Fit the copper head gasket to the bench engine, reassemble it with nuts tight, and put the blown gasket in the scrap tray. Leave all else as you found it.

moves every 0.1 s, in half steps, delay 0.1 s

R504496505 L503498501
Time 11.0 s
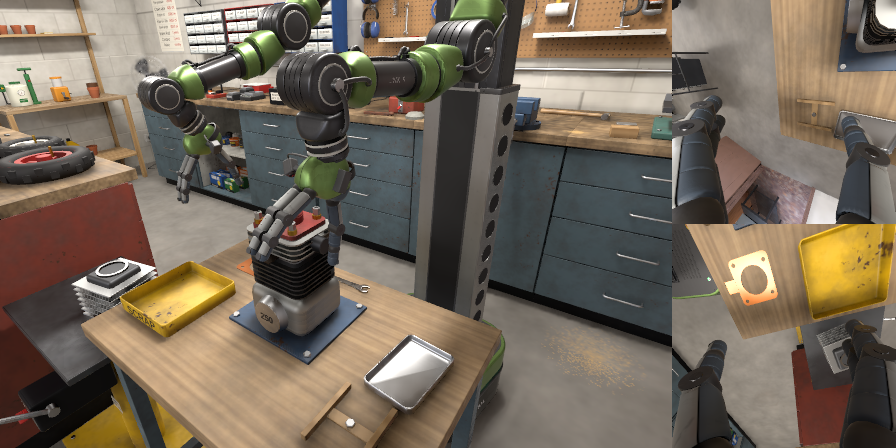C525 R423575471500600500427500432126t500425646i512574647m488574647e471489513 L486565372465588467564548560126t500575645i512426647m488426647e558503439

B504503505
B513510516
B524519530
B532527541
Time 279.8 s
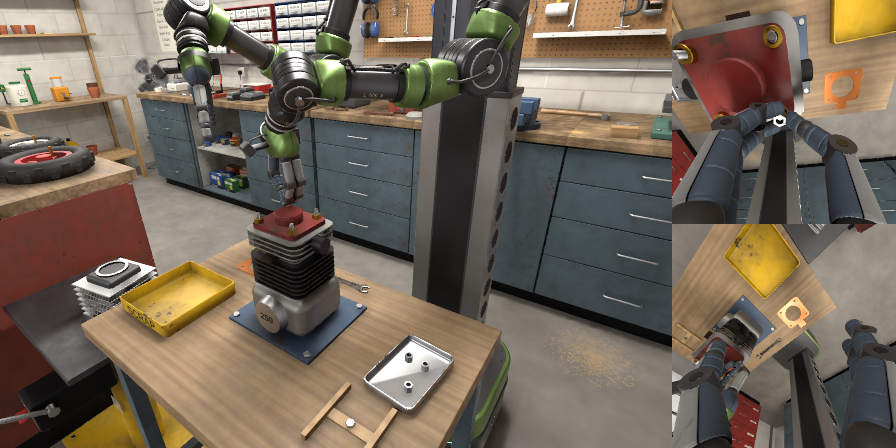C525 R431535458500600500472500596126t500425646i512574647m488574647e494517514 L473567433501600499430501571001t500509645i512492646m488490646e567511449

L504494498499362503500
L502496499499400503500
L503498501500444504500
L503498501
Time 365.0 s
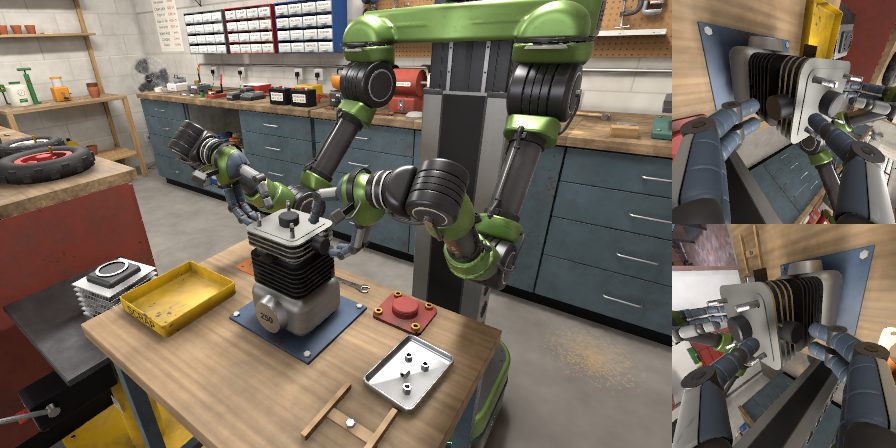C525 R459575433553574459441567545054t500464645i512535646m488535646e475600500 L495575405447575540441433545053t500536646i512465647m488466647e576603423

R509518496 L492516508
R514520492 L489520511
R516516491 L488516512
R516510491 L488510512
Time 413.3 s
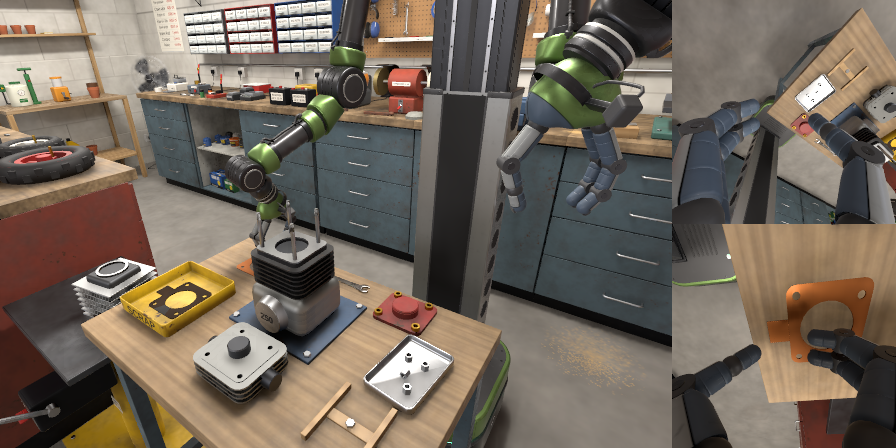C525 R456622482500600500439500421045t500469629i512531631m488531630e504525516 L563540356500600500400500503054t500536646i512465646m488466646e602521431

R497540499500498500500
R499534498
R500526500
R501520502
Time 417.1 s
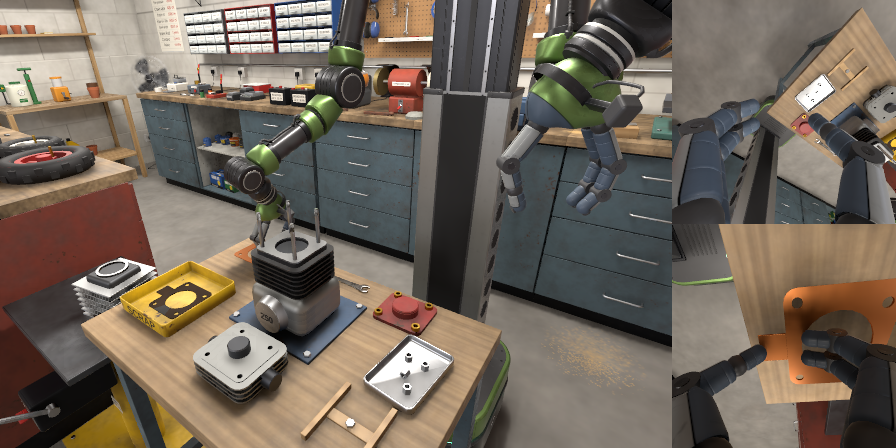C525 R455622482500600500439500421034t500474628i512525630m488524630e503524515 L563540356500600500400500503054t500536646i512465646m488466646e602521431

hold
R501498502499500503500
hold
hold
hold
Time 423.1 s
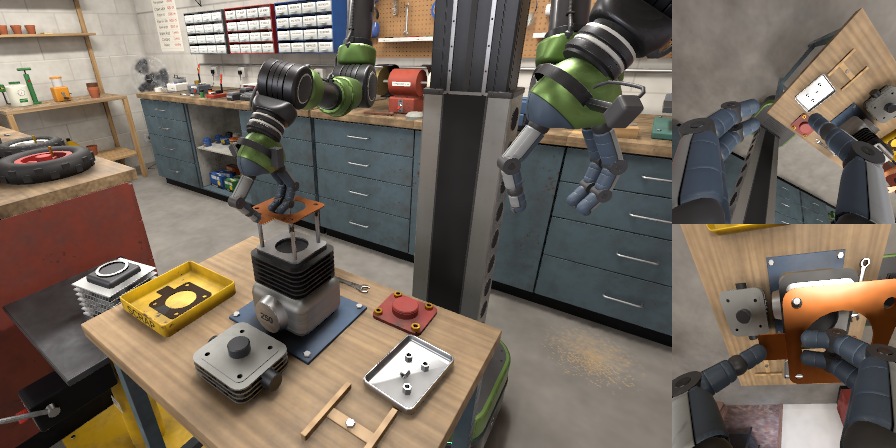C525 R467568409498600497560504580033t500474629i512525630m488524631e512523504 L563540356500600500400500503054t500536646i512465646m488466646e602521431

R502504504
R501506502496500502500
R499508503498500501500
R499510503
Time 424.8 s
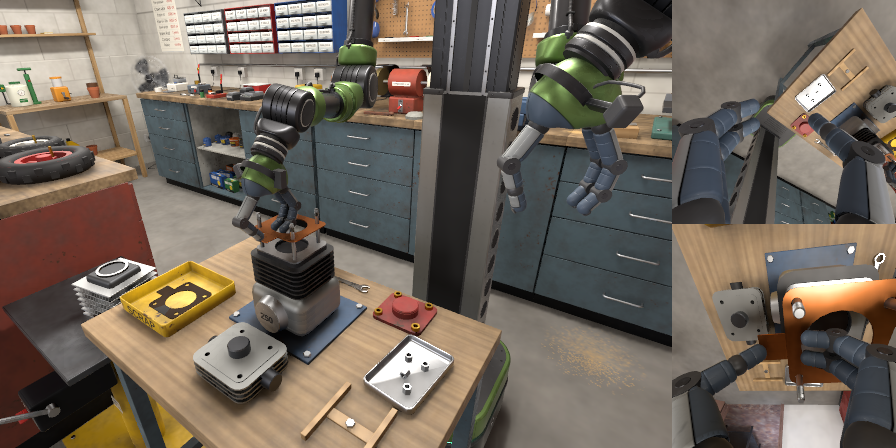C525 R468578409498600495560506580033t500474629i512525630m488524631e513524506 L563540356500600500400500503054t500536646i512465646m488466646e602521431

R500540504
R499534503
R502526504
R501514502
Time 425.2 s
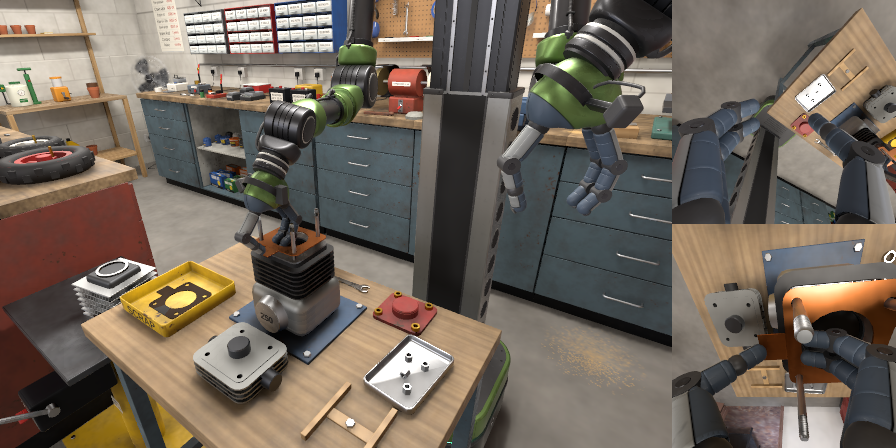C525 R467585409498600495560506580033t500474629i512525630m488524631e513524506 L563540356500600500400500503054t500536646i512465646m488466646e602521431

R501506502t500513494i500491496m500490496
hold
Rt500511495i500493497m500492497
Rt500508497i500495498m500494498
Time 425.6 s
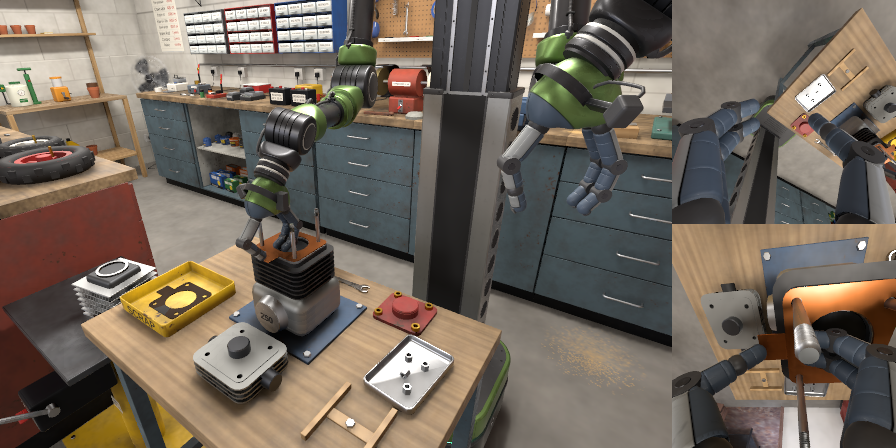C525 R468587409498600495560506580033t500474629i512525630m488524631e512524506 L563540356500600500400500503054t500536646i512465646m488466646e602521431

Rt500505498i500497498m500496499
Rt500503499i500498499m500498499
Rt500500499i500499500m500499500
Rt500498500i500502500m500501500
Rt500497500i500503500m500503500
Rt500496500i500505500m500505500
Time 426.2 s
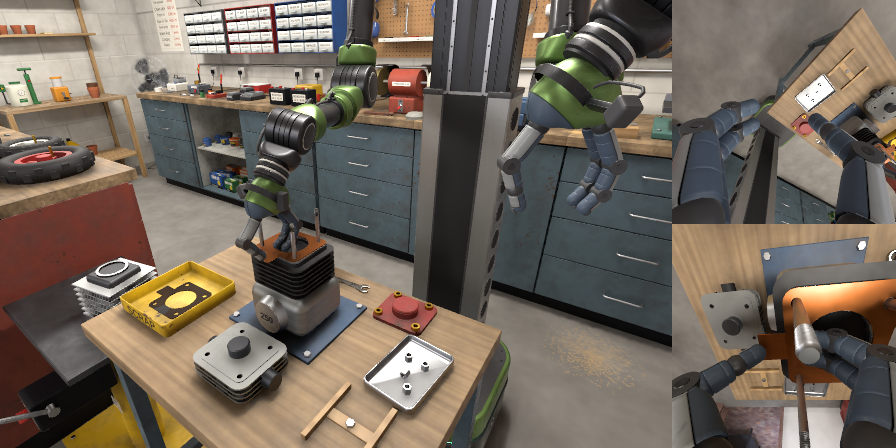C525 R467587409498600495560506580035t500473629i512525630m488524631e512524506 L563540356500600500400500503054t500536646i512465646m488466646e602521431

Ri500504500m500505500
Rt500498500i500503500m500505500
Rt500498501i500502500
R501484502
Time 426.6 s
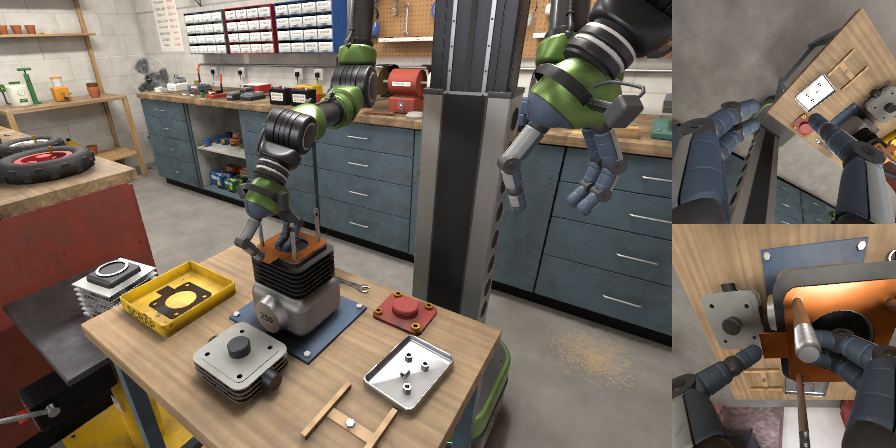C525 R468587409498600495560506580044t500469629i512530630m488530631e512524506 L563540356500600500400500503054t500536646i512465646m488466646e602521431

R501458502
R501426502
R502400504
R500392504
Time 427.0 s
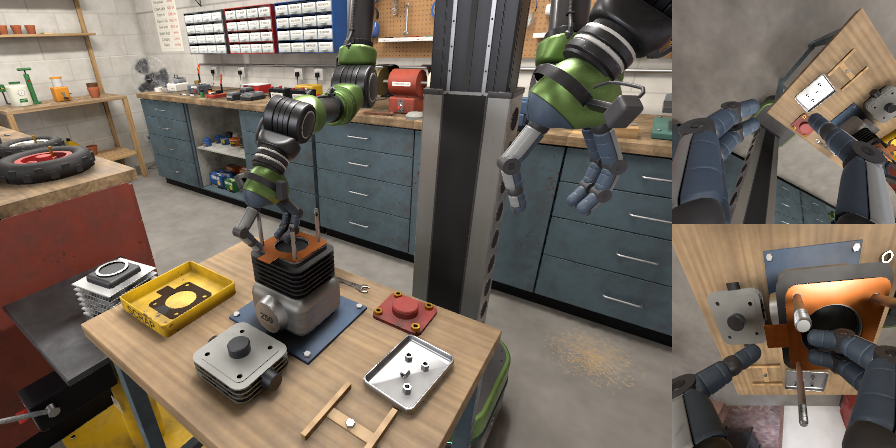C525 R468580409498600495560506580046t500468630i512531630m488531631e513524506 L563540356500600500400500503054t500536646i512465646m488466646e602521431

R500398504
R500424504
R501456502
R501480502
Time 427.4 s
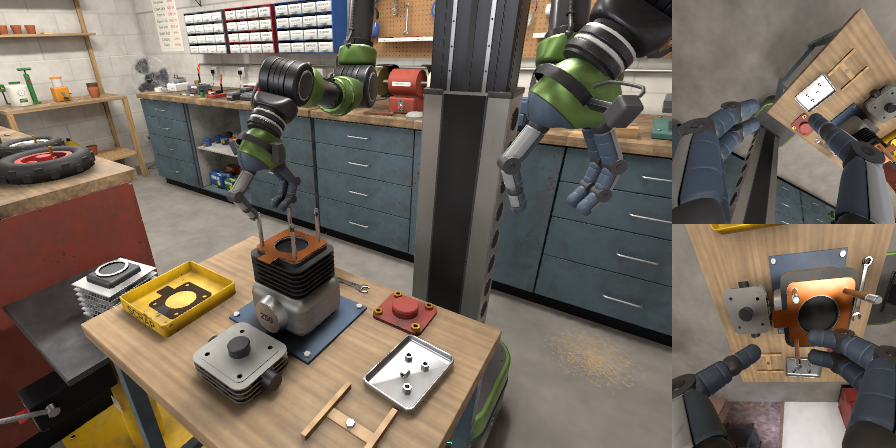C525 R468565409498600495560506580046t500468630i512531630m488531631e512524505 L563540356500600500400500503054t500536646i512465646m488466646e602521431

hold
hold
hold
R488480518500508500500 L475492508500504500500t500501500i500499500m500498500
R474458537500514500500 L446486516500508500500
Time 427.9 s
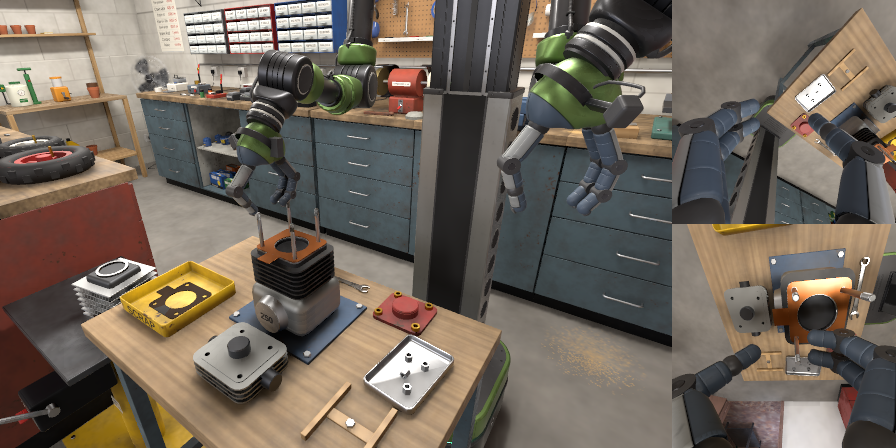C525 R468564409498600495560506580046t500468630i512531630m488531631e512524505 L563540356500600500400500503054t500536646i512465646m488466646e602521431

R456432560502524499500 L411478524500514500500m500499500
R447416574502528499500 L387474530500518500500
R440406584504532498500 L371470534500520500500
R439400588504534498500 L366468537500522500500
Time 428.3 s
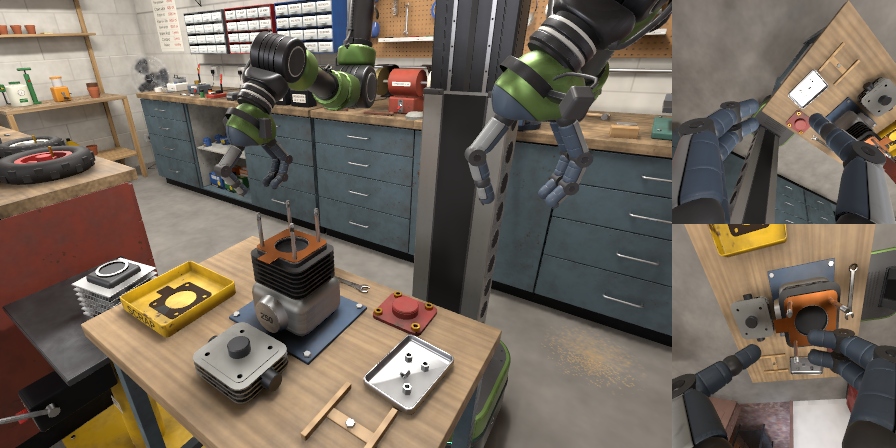C525 R462555416497600495568505573046t500468630i512531630m488531631e511524507 L552538358500600500400500509055t500537646i512465646m488464646e597520429

R439398588503534497500 L366468537500522500500
R439398588503534497500 L368470536500522500500
R437398587504534498500 L367470534499522503500
R437398587504534498500 L368468536499522503500
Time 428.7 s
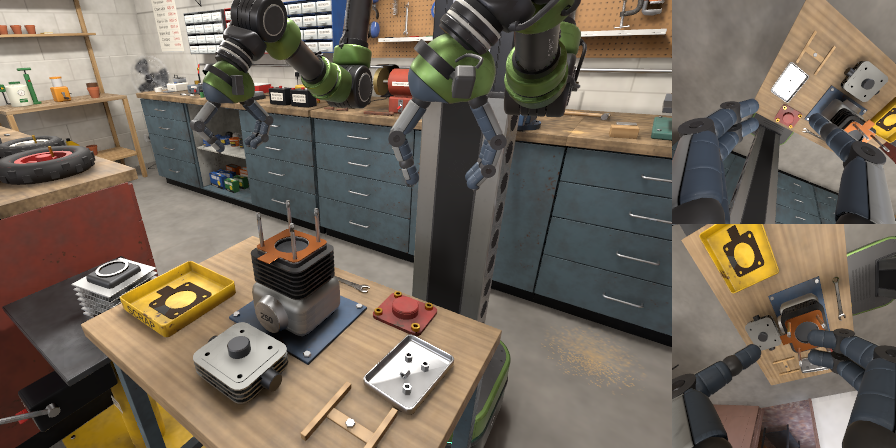C525 R452539430498600497581503559046t500468630i512531630m488531631e508524507 L530533363501600500402501521055t500537646i512465646m488464646e587516425

R437398587504534498500 L368468536501522502500
R439400586503534497500 L368468536500522500500
R440400586503534497500 L367468534500522500500
R443404582502534499500 L367468534499522503500
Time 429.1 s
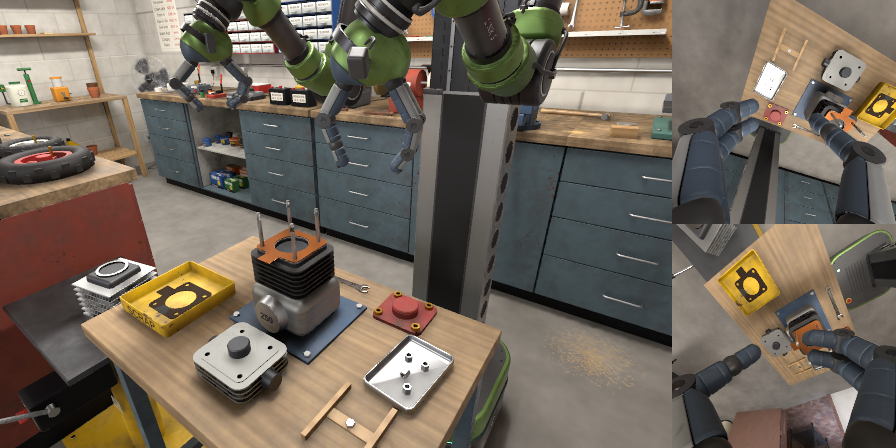C525 R441523443499600498591502542046t500468630i512531630m488531631e501521504 L508528368501600500406501533055t500537646i512465646m488464646e575510422

R451416570502528499500 L367468534499520503500
R461434557502522499500 L369468535501520502500
R478458535502514499500 L369468535501522502500
R491478519 L371468534501522502500
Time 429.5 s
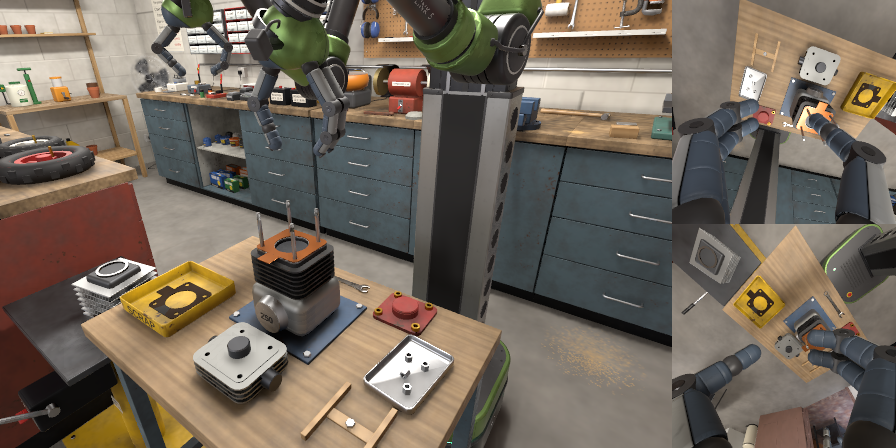C525 R432509455500600499596500527046t500468630i512531630m488531631e491517501 L486524373501600500410501544055t500537646i512465646m488464646e561500419

L371470534499522503500
L377470532499520503500
L397474528498518501500
L421478522498514501500
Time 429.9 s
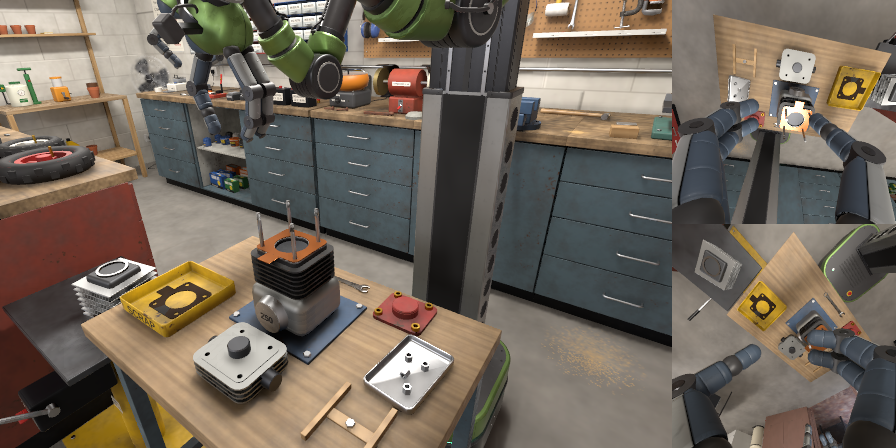C525 R431506457500600500597500523046t500468630i512531630m488531631e489516500 L464519378501600500416500555055t500537646i512465646m488464646e547485418

L452486514
L479492507501504502500
hold
hold
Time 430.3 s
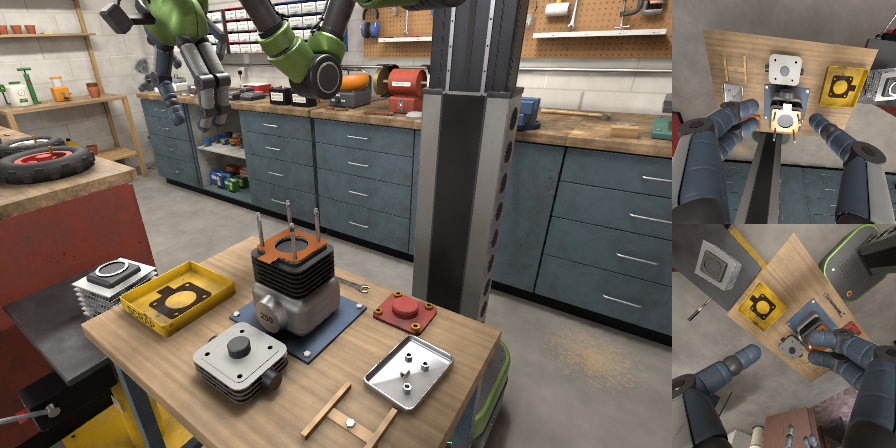C525 R430506458500600500597500523046t500468630i512531630m488531631e489516500 L453517381501600500420501560055t500537646i512465646m488464646e539473417

hold
hold
hold
hold
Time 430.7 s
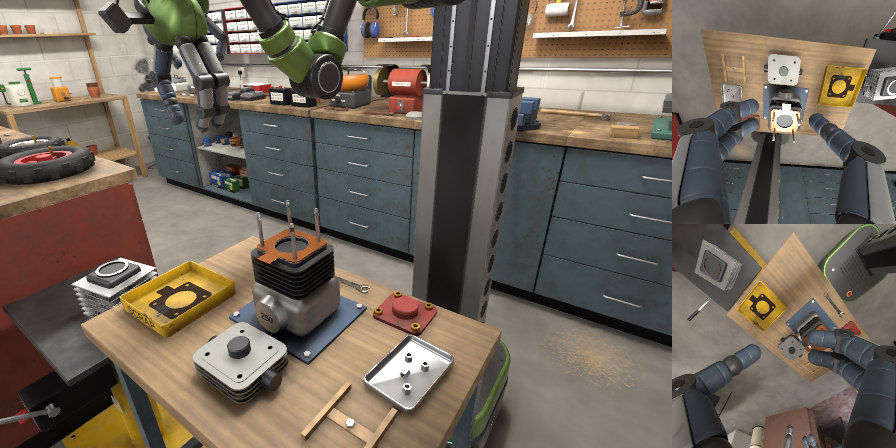C525 R431506457500600500597500523046t500468630i512531630m488531631e489516500 L453516381500600500420500560055t500537646i512465646m488464646e539473417

R504498500 L507498501
hold
hold
hold
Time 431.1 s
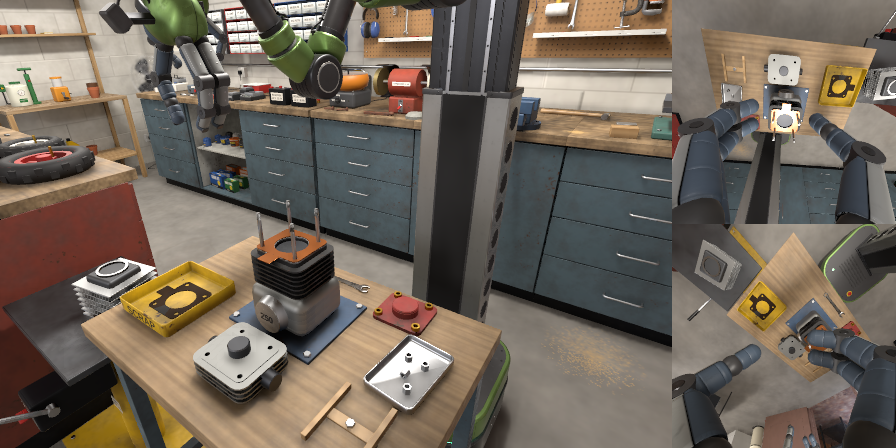C525 R431506457500600500597500523046t500468630i512531630m488531631e489516500 L453516381500600500420500560055t500537646i512465646m488464646e539474417

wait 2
R504500500 L505500502
R504506500e497506497 L505504502e499504498
R504514500e497514497 L505512502e499512498
R503522501e497524497 L504522500e497520497
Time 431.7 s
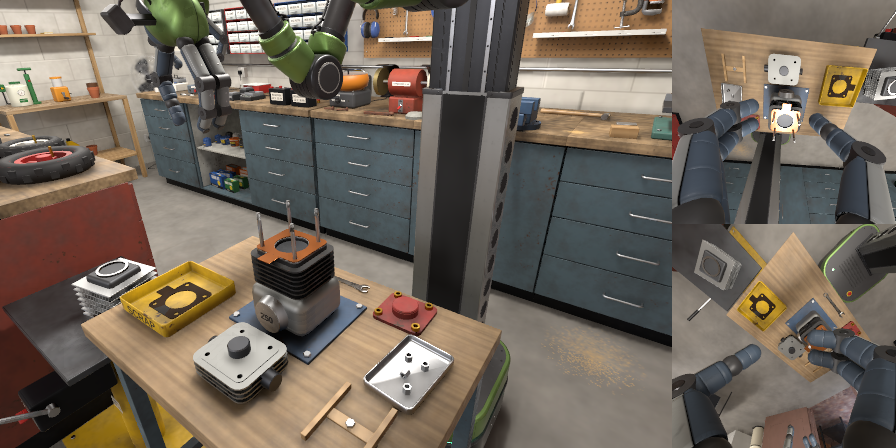C525 R431507457500600500597500523046t500468630i512531630m488531631e490516500 L453517381500600500420500560055t500537646i512465646m488464646e539474417

R502532499e497532497 L504532500e497528497
R503542501e497542497 L503542501e497536497
R503552501e499550498 L503552501e499546498
R504560500e500556500 L503560501e499552498
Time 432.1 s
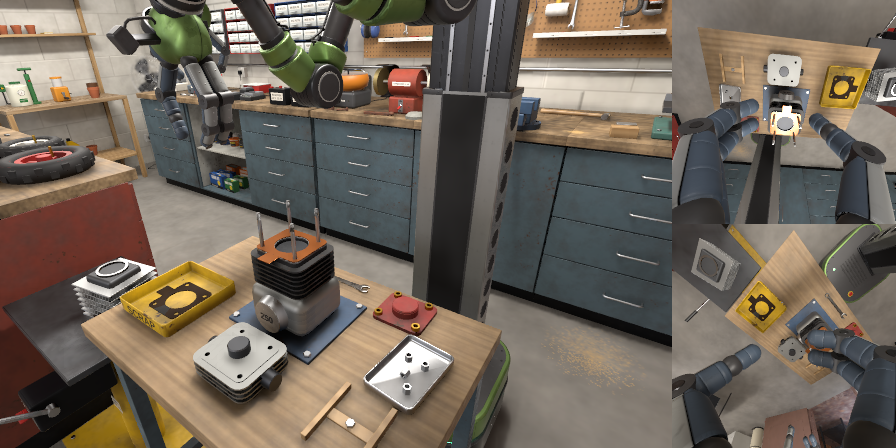C525 R431513457500600500597500523046t500468630i512531630m488531631e489521500 L453523381500600500420500560055t500537646i512465646m488464646e539479417

R504566500e503560503 L504566500e499554498
R504566500e503560503 L505566502e499554498
R503562501e503558501 L505562502e499554498
R503556501e499556498 L505558502e499552498
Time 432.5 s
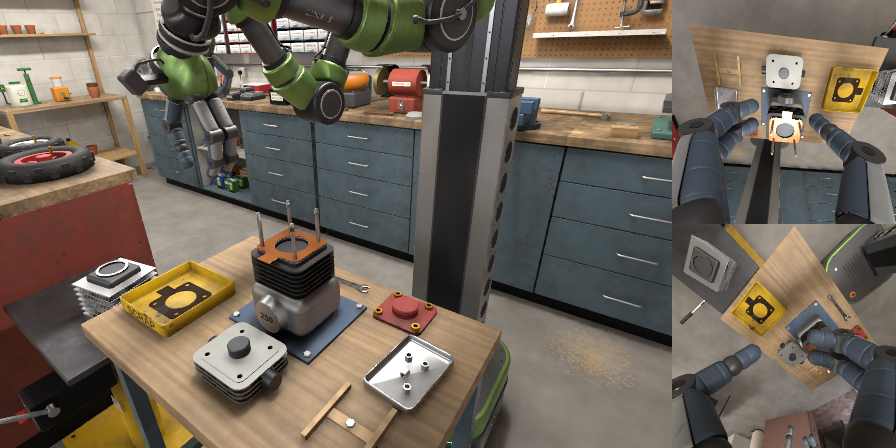C525 R431524457500600500597500523046t500468630i512531630m488531631e490531500 L453534381500600500420500560055t500537646i512465646m488464646e539489417

R503554501e497556499 L504556500e499552498
R503554501e497556497 L504554500e498550496
R503556501e499556498 L504556500e498552496
R504554500e497554497 L504552500e497550499
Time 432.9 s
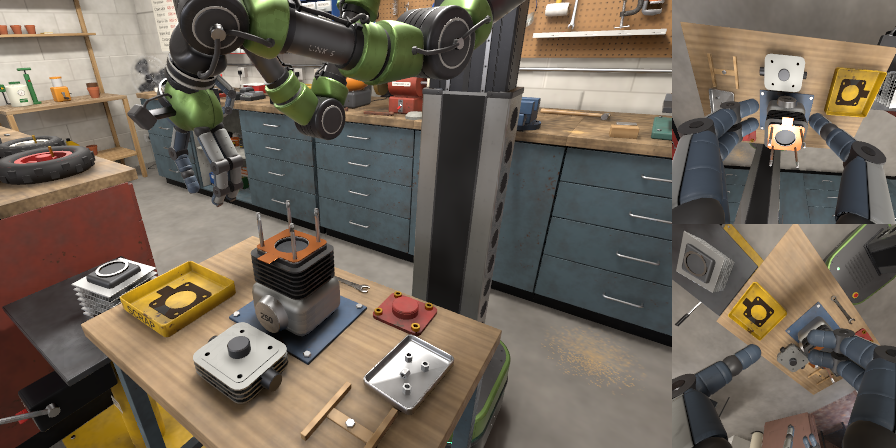C525 R431533457500600500597500523046t500468630i512531630m488531631e490541501 L453543381500600500420500560055t500537646i512465646m488464646e539498417

R504556500e499554498 L503554501e497550499
R504552500e497554497 L503552501e497550499
R503554501e497556497 L503556501e497552499
R503556501e497556497 L505558502e499554498
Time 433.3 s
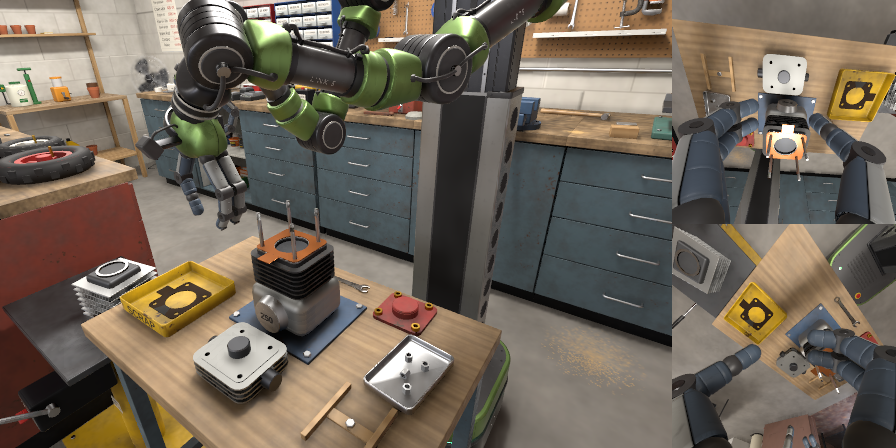C525 R431542457500600500597500523046t500468630i512531630m488531631e490550501 L453552381500600500420500560055t500537646i512465646m488464646e539508417

R502556499e497556499 L505556502e499554498
R502558499e499556498 L504556500e499552498
R503554501e499556498 L503554501e497550499
R504556500e499556498 L503556501e497550499
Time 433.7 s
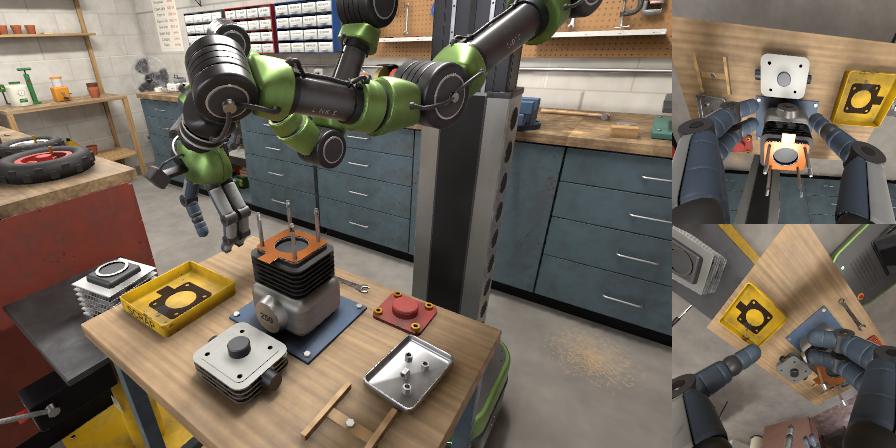C525 R431552457500600500597500523046t500468630i512531630m488531631e490559500 L453562381500600500420500560055t500537646i512465646m488464646e539517417

R504556500e499556498 L503556501e499552498
R503558501e499556498 L504558500e499554498
R503554501e497556497 L504554500e499554498
R503556501e497556499 L504556500e499554498
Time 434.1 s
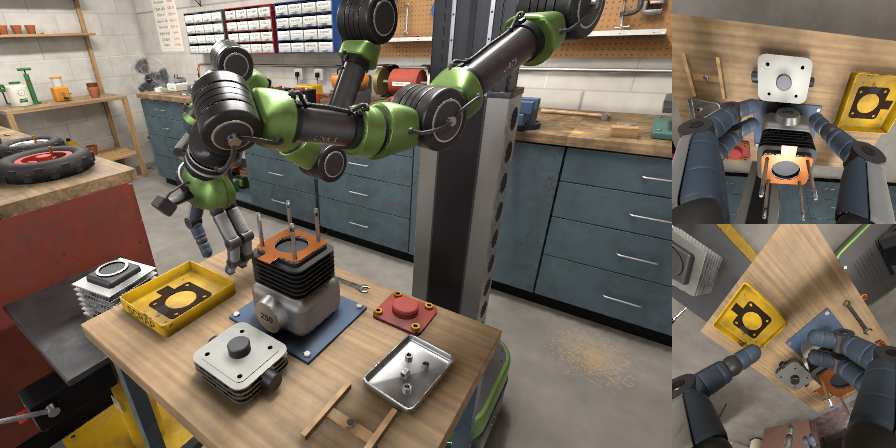C525 R431561457500600500597500523046t500468630i512531630m488531631e490569500 L453572381500600500420500560055t500537646i512465646m488464646e539526417

R503556501e499556498 L503554501e499552498
R503556501e499556498 L503554501e497552499
R503556501e499556498 L503556501e497552499
R503554501e499556498 L503556503e499554498
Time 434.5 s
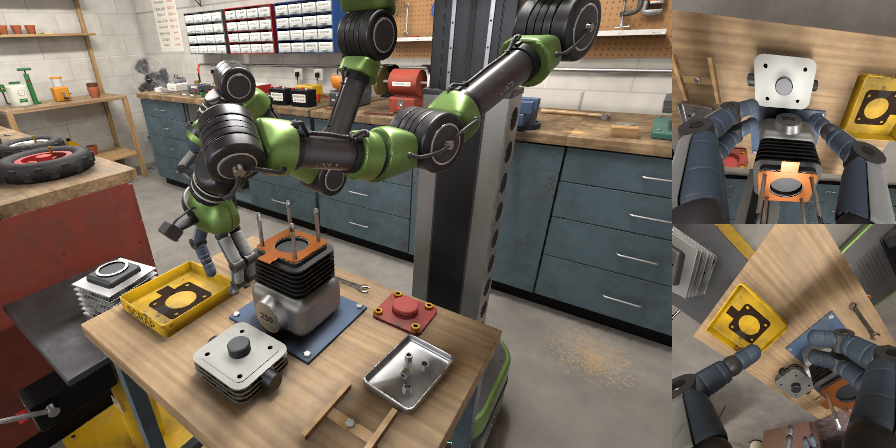C525 R431571457500600500597500523046t500468630i512531630m488531631e490578500 L453581381500600500420500560055t500537646i512465646m488464646e539536417

R503556501e499556498 L505558502e499554498
R502556499e499556498 L504556500e499554498
R504556498e499556498 L504554500e499552498
R504554500e499556498 L503554501e499550498
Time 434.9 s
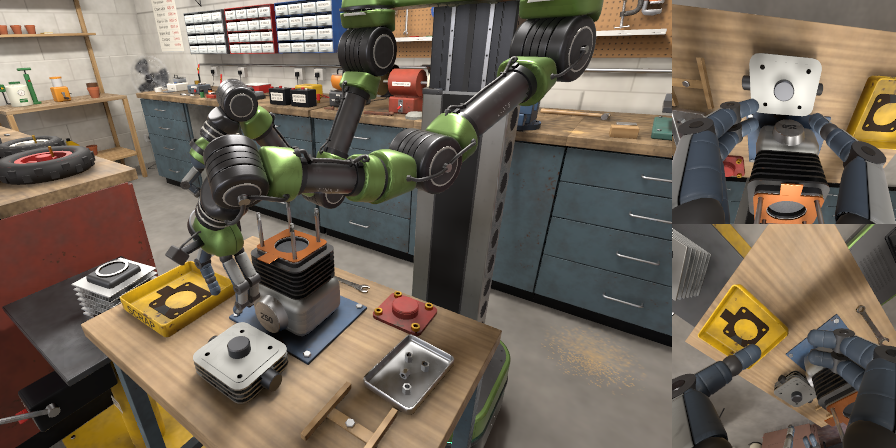C525 R431580457500600500597500523046t500468630i512531630m488531631e490588500 L453590381500600500420500560055t500537646i512465646m488464646e539545417

R504550500e497554497 L503550501e497550499
R503544501e492552492 L503544501e497550499
R503534501e492542492 L503534501e497542497
R503524501e493530494 L503524501e497528499
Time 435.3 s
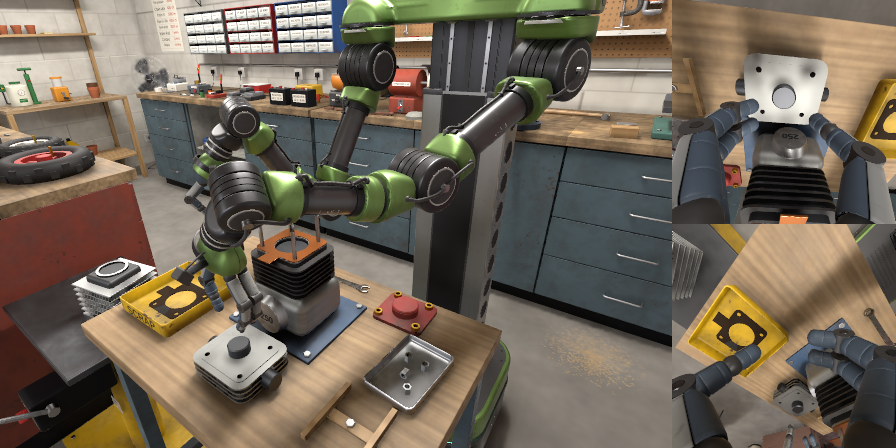C525 R431588457500600500597500523046t500468630i512531630m488531631e490597500 L453599381500600500420500560055t500537646i512465646m488464646e539555417

R503514501 L503514501
hold
hold
hold
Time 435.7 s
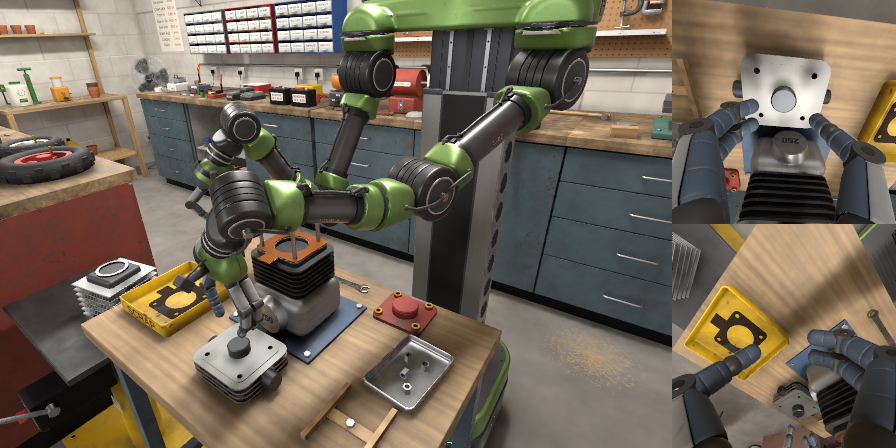C525 R431591457500600500597500523046t500468630i512531630m488531631e489601500 L453601381500600500420500560055t500537646i512465646m488464646e539559417

hold
L503514503
L503526503
L504536505
L503534503
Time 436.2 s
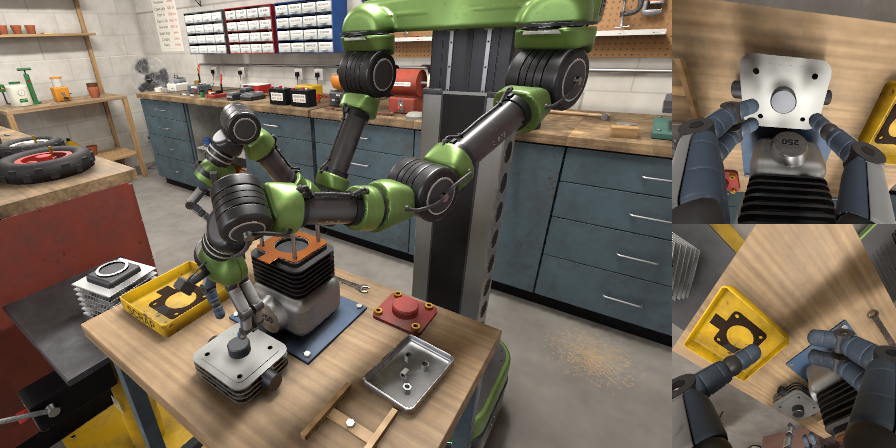C525 R431591457500600500597500523046t500468630i512531630m488531631e489601500 L453603381500600500420500560055t500537646i512465646m488464646e539559417

L503524501
hold
hold
hold
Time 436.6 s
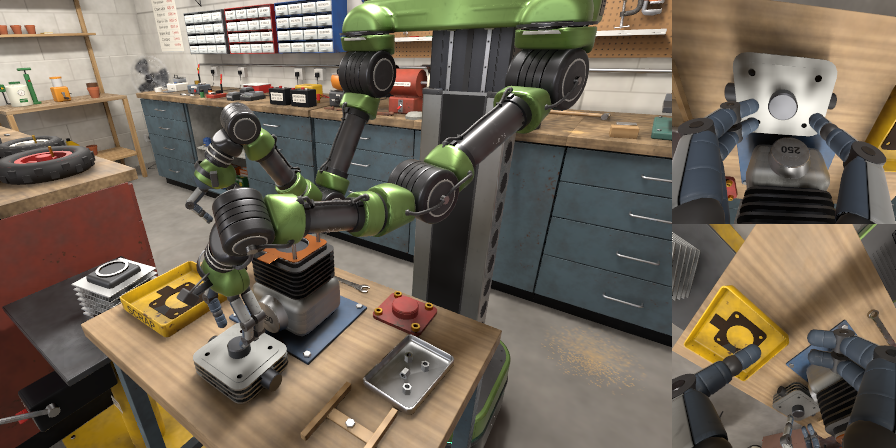C525 R431591457500600500597500523046t500468630i512531630m488531631e489601500 L453608381500600500420500560055t500537646i512465646m488464646e540560418

hold
L503514501
L503528501499500503500
L503536501
L503534501
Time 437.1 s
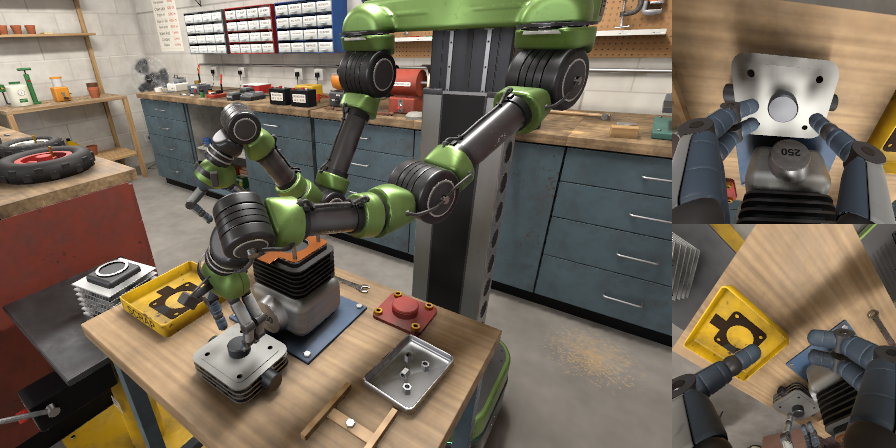C525 R431591457500600500597500523046t500468630i512531630m488531631e489601500 L453610381500600500420500560055t500537646i512465646m488464646e540560418

L503530501
L503526501
L503518501
L503508501500500500500
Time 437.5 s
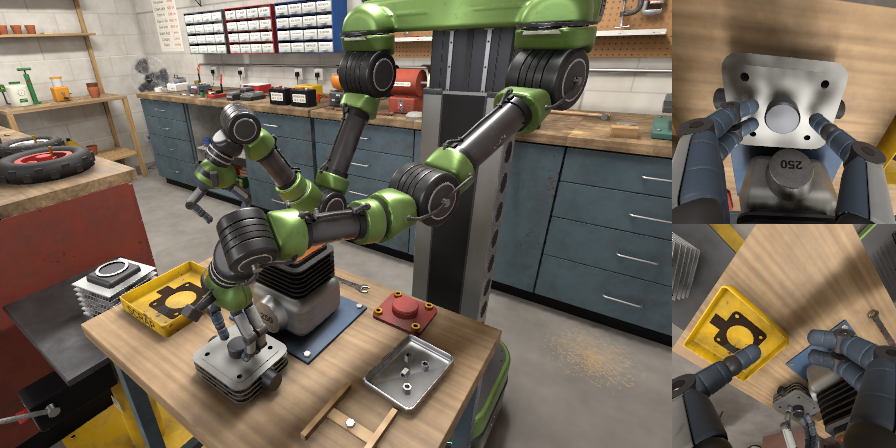C525 R431591457500600500597500523046t500468630i512531630m488531631e489601500 L453615381499600500420500560055t500537646i512465646m488464646e540562418

hold
hold
hold
Lt500496500i500504501m500504501
Lt500495500m500505500
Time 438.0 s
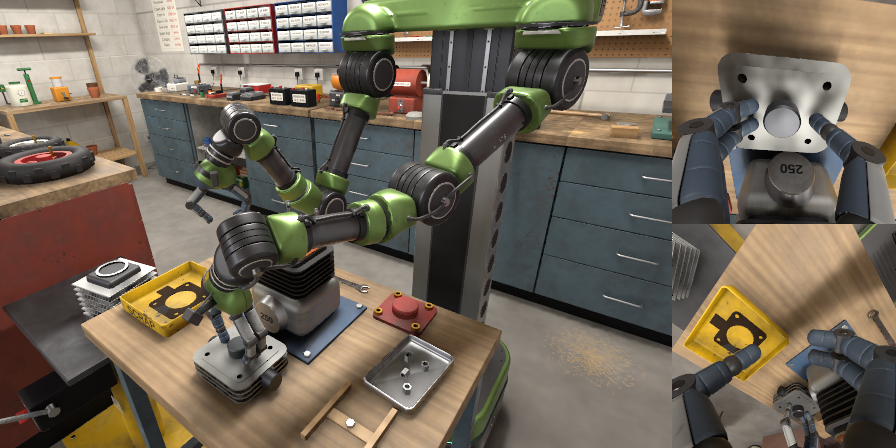C525 R431591457500600500597500523046t500468630i512531630m488531631e489601500 L453617381500600500420500560055t500537646i512465646m488464646e540561418

Lt500495500i500505500
Lt500495500i500505500m500505500
Lt500495500i500506500m500505500
Lt500495500i500505500m500505500
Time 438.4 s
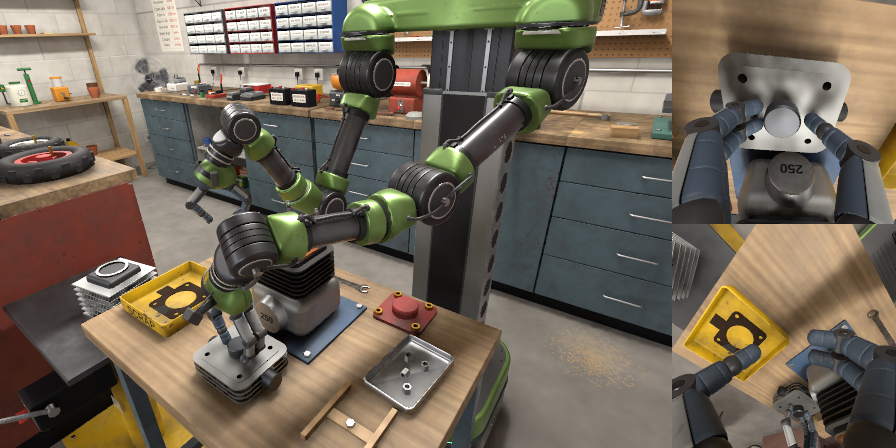C525 R431591457500600500597500523046t500468630i512531630m488531631e489601500 L453616381500600500420500560044t500531646i512470647m488470647e540561418

Lt500495500i500505500m500505500
Lt500494500i500505500m500505500
Lt500494500i500505500m500499500
Lt500495499i500504499m500503499
Lt500487495i500510497m500511497
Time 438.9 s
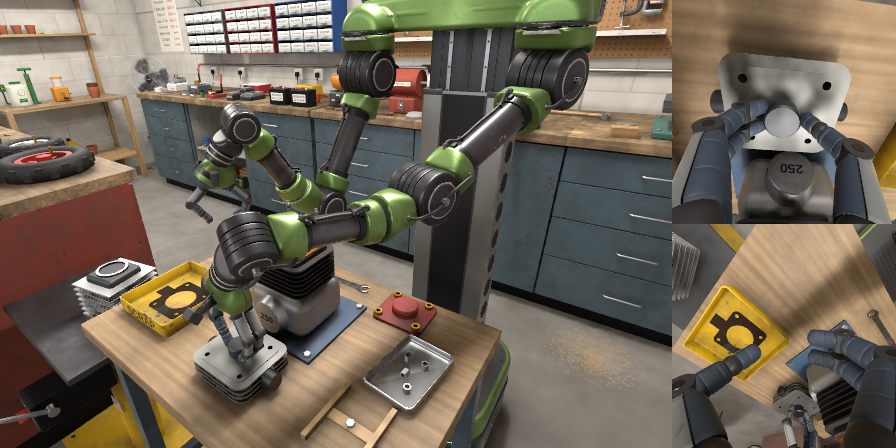C525 R431591457500600500597500523046t500468630i512531630m488531631e489601500 L453616381500600500420500560034t500525646i512475647m488473647e540561418

Lt500479491i500517494m500518494
Lt500483493i500514495m500515496
Lt500485494i500513496m500513496
Lt500483494i500514496m500514496
Lt500480492i500516495m500516495
L504492500m500517495
L504480500t500479492
L504466500t500478492i500517495m500518495
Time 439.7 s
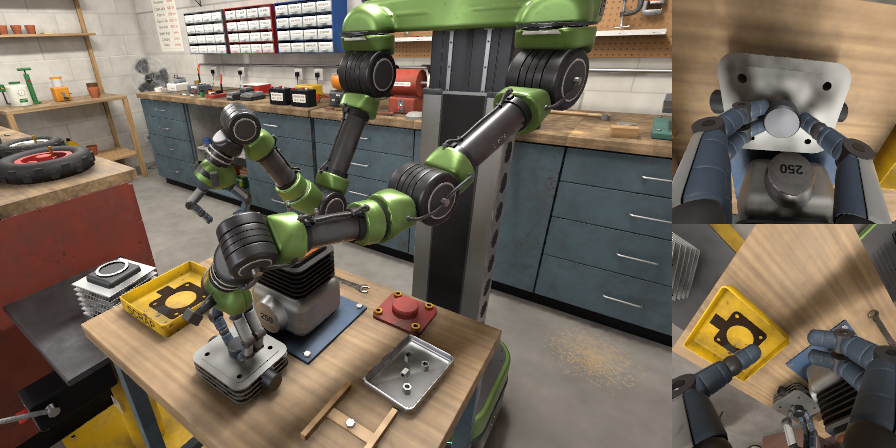C525 R431591457500600500597500523046t500468630i512531630m488531631e489601500 L453617381500600500420500560031t500524645i512476646m488475646e540561418

L504448500
L503444501i500517494m500519494
L503456503
Lt500489496i500511497m500512496
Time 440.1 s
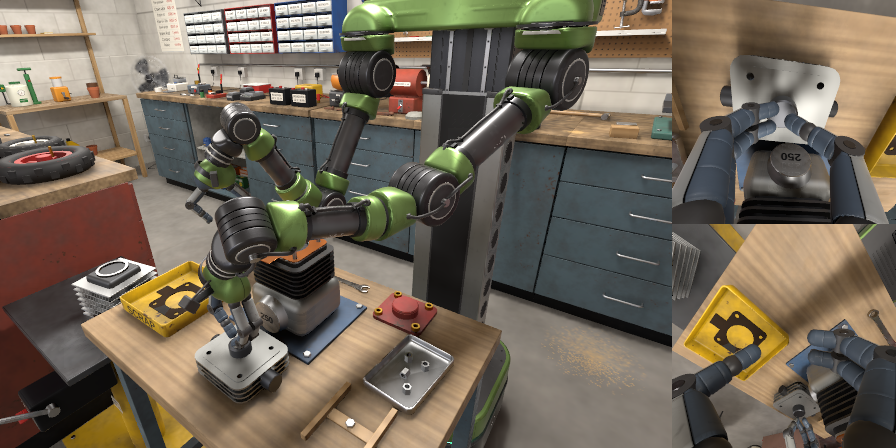C525 R431591457500600500597500523046t500468630i512531630m488531631e489601500 L453610381499600500420500560000t500506639i512489642m488488642e540561418

Li500508499m500507499
Lt500510509i500494506m500494506
Lt500510508i500495505m500495505
Lt500507506i500498504m500498504
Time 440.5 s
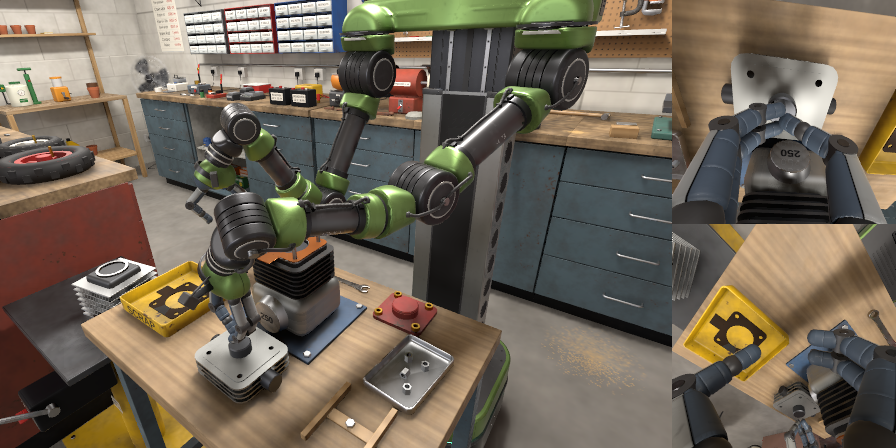C525 R431591457500600500597500523046t500468630i512531630m488531631e489601500 L453609381500600500420500560000t500506642i512491644m488491644e540561418

Lt500499502i500502501m500502501
L503498501t500496500i500505500m500504500
R503494501 L503492501t500495500i500505500m500505500
R502484499e499486498 L503484501i500504500m500505500e499480498
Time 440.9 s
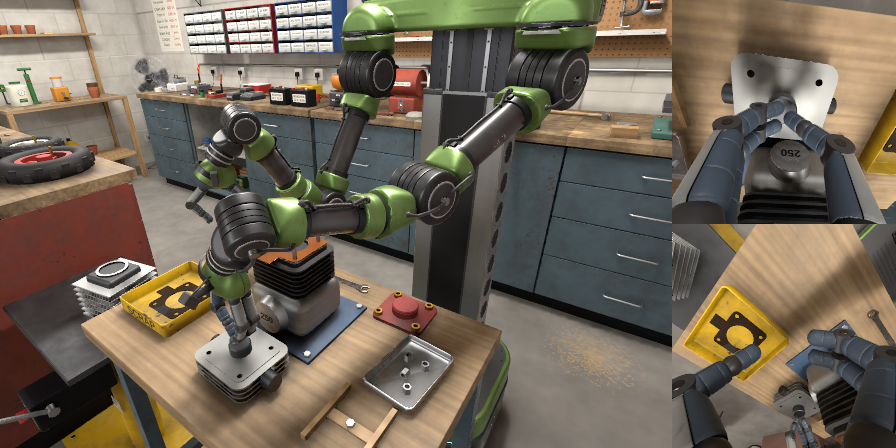C525 R431591457500600500597500523046t500468630i512531630m488531631e489601500 L453609381500600500420500560000t500508645i512492647m488492646e540561418

R503472501e499472498 L503472501t500492496i500506497m500506497e499468498
R503458501e500458500 L504460500t500484491i500513494m500512494e499454498
R503450501e499450498 L504448500t500478487i500518491m500517491e499446498
R503438501e496444495 L504438500t500485492i500512494m500511495e498440496
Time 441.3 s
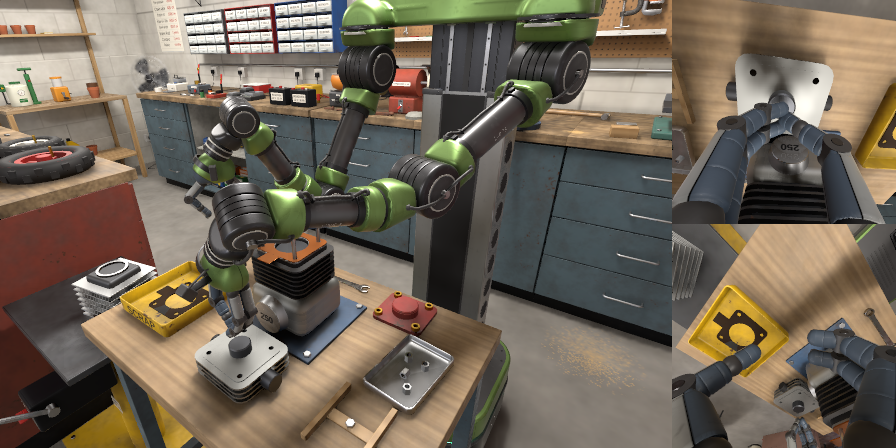C525 R431587457500600500597500523046t500468630i512531630m488531631e489598500 L453605381500600500420500560000t500502643i512497645m488496645e540558418

R503434501e493440494 L503432501t500493497i500506498m500506498e497438497
R503436501e496442495 L503436501t500500501i500501500m500500501e497438497
R503440501e497444497 L503440503t500501500i500499500m500499500e497440499
R502442499e499444498 L503444503t500501500m500499500e499440498
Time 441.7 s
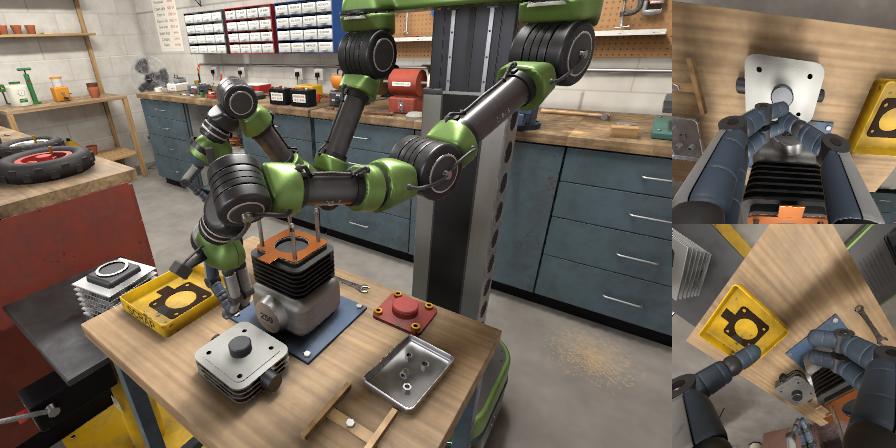C525 R431577457500600500597500523046t500468630i512531630m488531631e489588499 L453594381500600500420500560000t500503644i512496646m488496646e540549418

R502442499e499444498 L503442503e499440498
R502442499e499442498 L504442500m500501500e498438496
R504444500e500444500 L504444500i500501500e498438496
R504442500e499444498 L504442500e498438496
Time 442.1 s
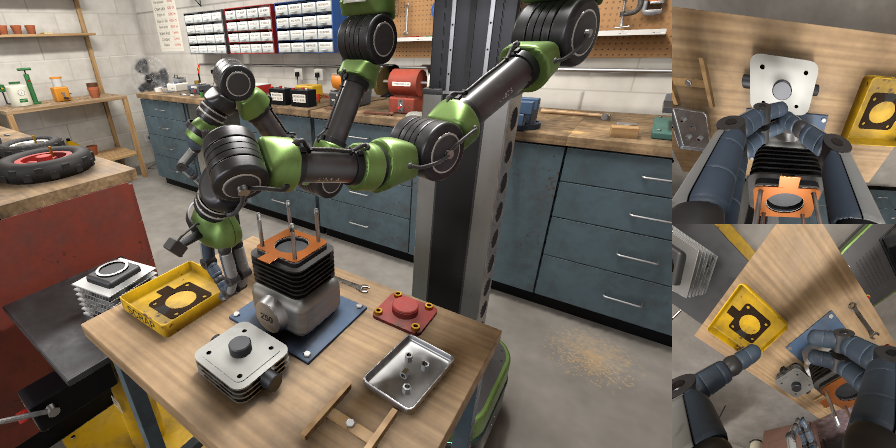C525 R431567457500600500597500523046t500468630i512531630m488531631e488579499 L453585381500600500420500560000t500504644i512495646m488495646e540540418

R504444500e500444500 L503444501e498440496
R503442501e499444498 L503442501e497440497
R503444501e499444498 L503444501e497440499
R503446501e500446500 L504446500e499440498
